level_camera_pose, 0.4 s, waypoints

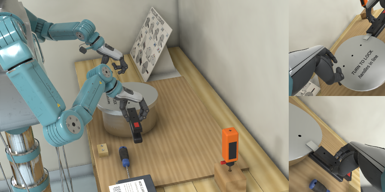R -99 833 1423, 0 100 2, 98 -1 18, 28, tips 15 26 124, 21 68 125, 4 69 125. L -177 778 1687, 0 100 0, -100 0 4, 9, tips 17 -30 106, 18 -64 108, 6 -43 74. Base. Camera 994, -3 46 88, 100 7 0
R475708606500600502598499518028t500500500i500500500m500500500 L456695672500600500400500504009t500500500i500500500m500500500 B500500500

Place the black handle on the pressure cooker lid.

R475708606500600502598500518039t500492500i500507500m500507500 L456694672500600500400500504009 B500501500
